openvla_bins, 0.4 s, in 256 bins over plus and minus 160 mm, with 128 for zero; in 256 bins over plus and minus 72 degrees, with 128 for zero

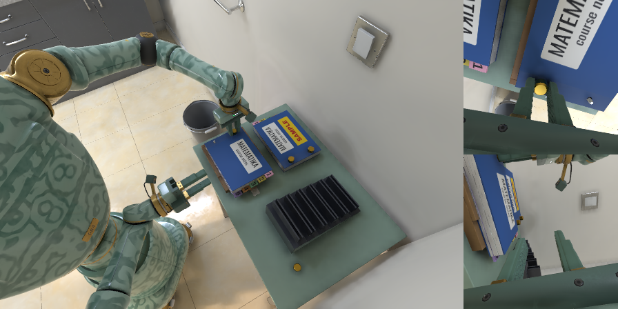R -80 69 698, 84 -50 20, -16 -58 -80, 40. L 8 -87 858, 9 52 85, -83 51 -23, 19. Base. Camera 750, -8 -52 -85

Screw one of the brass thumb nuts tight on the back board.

128 128 128 128 128 128 93 129 130 125 129 135 140 0 128 128 128
